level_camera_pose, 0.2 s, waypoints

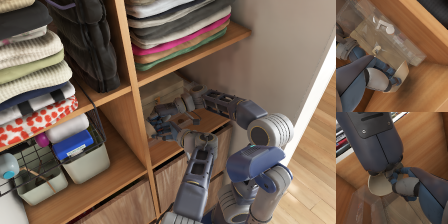R -95 719 659, -64 73 -21, -68 -68 -29, 0, tips 28 65 79, 24 90 102, 4 34 53, -8 32 49. L -84 708 604, -98 19 5, -7 -11 -99, 0, tips 14 -32 104, 18 -45 106, 4 -42 103, -7 -40 102. Camera 804, -3 70 71, 100 5 0
R476680415436573479432432471000t500500500i500500500m500500500r500500500 L479677401402519505493489401000t500500500i500500500m500500500r500500500

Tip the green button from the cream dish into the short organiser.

R477679413442580485428441464000i501502500 L480677400405530508492501400000t495472484i497522488m500503498r498506495
